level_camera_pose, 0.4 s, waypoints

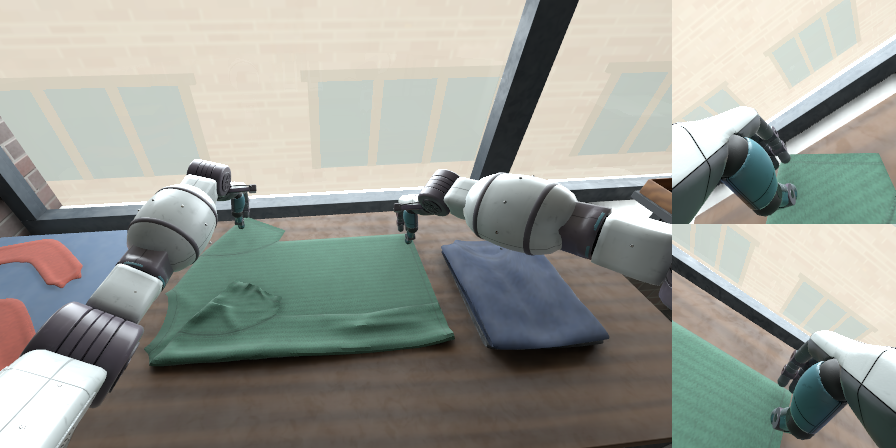R 212 633 715, 0 100 0, -9 0 100, 34, tips 21 31 153, 30 85 155, 6 85 154. L -299 632 782, 0 100 0, 9 0 -100, 32, tips 21 -31 153, 30 -84 155, 6 -85 155. Base. Head -5 40. Camera 1474, 0 64 77, 100 0 0
R553658429500600500491500600034t500500500i500500500m500500500 L425658445500600500509500400032t500500500i500500500m500500500 B500500500 E500500

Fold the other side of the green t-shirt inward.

R553663429501600500492500600034m500501500 L426663446500600500509500400032m500501500
